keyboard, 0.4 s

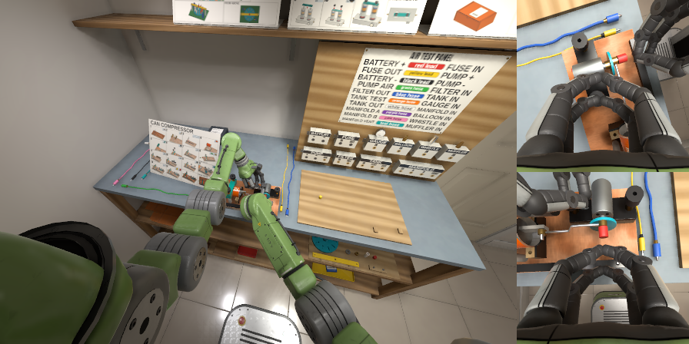R 19 706 436, 12 84 53, 97 1 -23, 0, tips 18 -4 146, 18 5 145, -18 5 146, -18 -4 146. L -1 686 530, 44 88 -20, -49 5 -87, 0, tips 18 4 146, 18 -8 146, -18 -10 142, -18 2 140. Base. Camera 773, 0 74 67, 100 0 0

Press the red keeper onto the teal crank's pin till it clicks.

R> thumb 0 -9 6 index 0 11 10 middle 0 11 10 ring 0 -12 10
